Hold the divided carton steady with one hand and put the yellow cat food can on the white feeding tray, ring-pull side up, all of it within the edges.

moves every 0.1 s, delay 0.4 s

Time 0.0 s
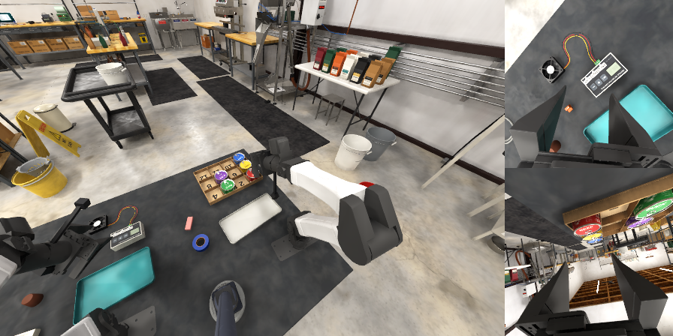C545 R509633382457552574412492454075 L376636309490590542590527466075

hold
R499499502498500498500 L501495507500504504500
R498498505496500495500 L503488517501510509500
R493495514492500491500 L510479534502519516500
R485490526489499488500 L518470553504529523500
R477490537487499486500 L526467567507537528500
R472496544486498486500 L532470574508541530500
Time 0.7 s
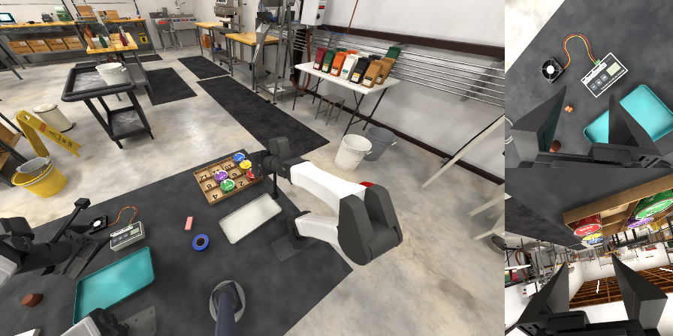C545 R508633382457552574412492454075 L377636309490590543590527466075

R472507543485498486500 L536478574508543530500
R475518537486498486500 L539486574507544530500
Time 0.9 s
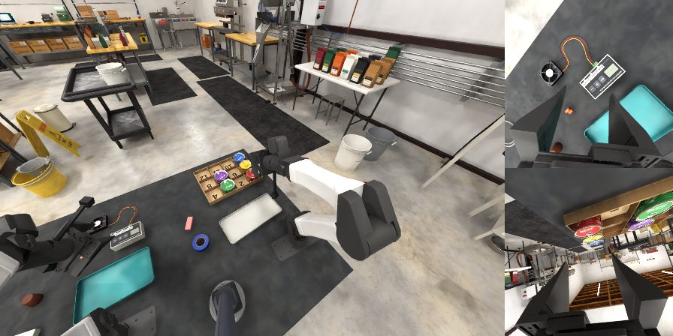C545 R508633383458556572411493454075 L379635311490590543587529460075

R480524529487498488500 L540493573507544530500
R484525521489498489500 L541498573507544530460
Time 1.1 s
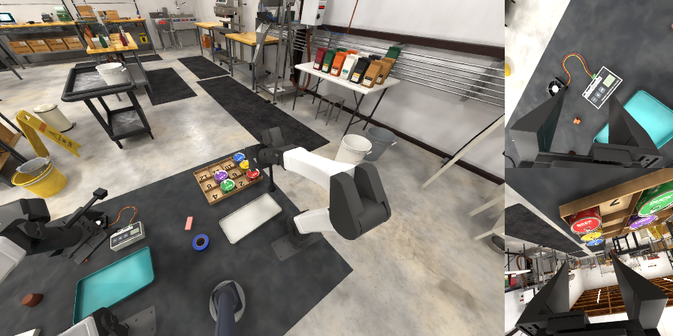C545 R504630389460561569412495453075 L383630320489588546575538446075

R489522515 L542502573507545529460
R492516511494499494500 L542506573507545529469
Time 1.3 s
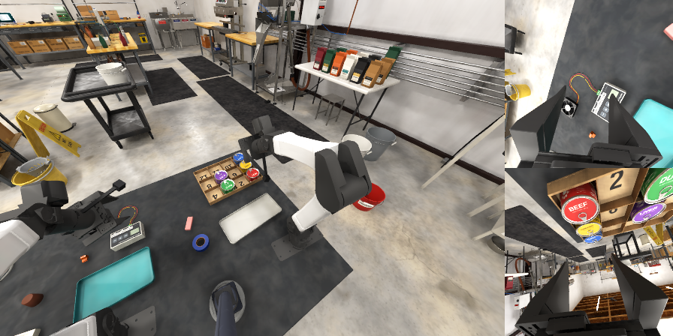C545 R498629397463566565412497453075 L390627330489585552557548433075

R496511507 L543510573507545529500
L544516572507546529500
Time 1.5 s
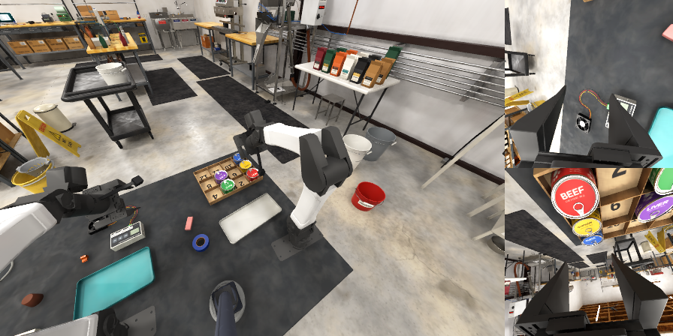C545 R494632403466572561412499452075 L397626340490583556535555424075

L545522567506545527500
R499501501 L545528562506544525500
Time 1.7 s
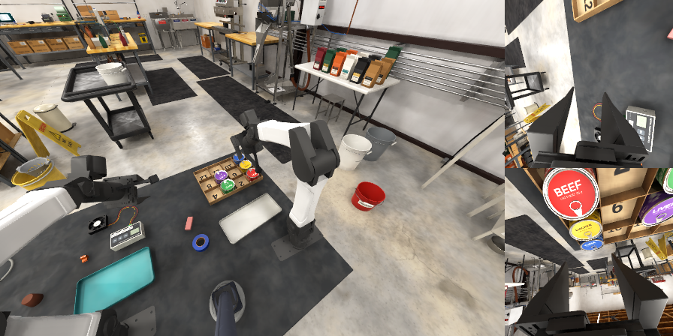C545 R491636406468576557413500451075 L404627350493580559512559420039

L541532553505539521500
L536532545504533518500
